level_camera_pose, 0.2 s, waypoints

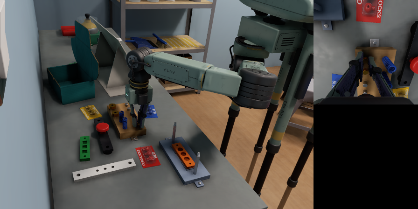R -31 562 809, 0 100 0, -93 0 -38, 11. Base. Camera 611, 4 51 86, 100 -7 0
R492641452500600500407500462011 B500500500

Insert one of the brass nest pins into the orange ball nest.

R492637452500600500407500462000
